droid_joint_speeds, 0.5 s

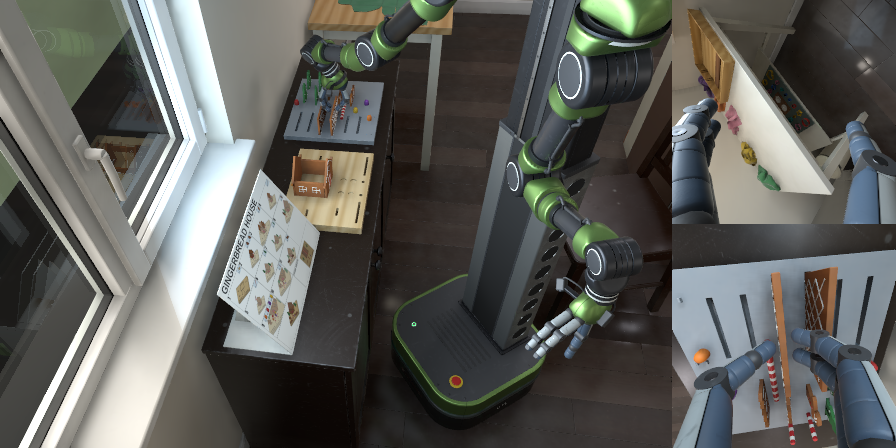R joints 79 33 38 -23 -97 -40, 142 -727 894, 7 -6 -100, 79 -60 9, 16, tips 0 -17 145, 12 16 147, -12 16 147. L joints 71 -24 137 0 -105 -71, 250 448 1099, 68 10 -73, -74 9 -67, 126, tips 0 75 145, 12 -74 147, -12 -74 147. Torso joints 826. Base. Camera 852 747 2161, -27 -59 -76, -88 47 -5

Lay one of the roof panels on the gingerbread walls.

[0.00, 0.01, -0.02, 0.00, 0.02, 0.01, 0.94, 0.000, 0.008, 0.000, 0.000, -0.010, 0.000, 0.000, -0.010, 0.000, 0.00, 0.00, 0.00, 0.00, 0.00, 0.00, 0.00, 0.000, 0.000, 0.000, 0.000, 0.000, 0.000, 0.000, 0.000, 0.000, 0.000, 0.000, 0.000, 0.000]
